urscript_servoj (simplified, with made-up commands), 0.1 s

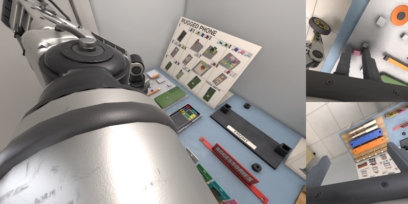R joints 1 131 42 98 -38 115 -143, 273 -296 521, 0 0 -100, 0 100 0, 110. L joints 76 113 -116 119 73 -53 -51, 179 484 20, 0 1 -100, 88 48 0, 21. Torso joints 417. Base. Head 66 49. Camera 71 71 507, 26 60 -76, 92 -40 0
right: servoj([0.0116, 2.2781, 0.7406, 1.7174, -0.6557, 2.0048, -2.4969])
right: rq_move(0)
left: servoj([1.3218, 1.9679, -2.0281, 2.0743, 1.2825, -0.9300, -0.8856])
left: rq_move(206)
set_torso([0.417])
set_base([0.000, 0.000, 0.0000])
set_head([1.1584, 0.8569])

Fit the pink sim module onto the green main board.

left: servoj([1.3204, 1.9627, -2.0340, 2.0694, 1.2813, -0.9219, -0.8821])
set_head([1.1555, 0.8564])
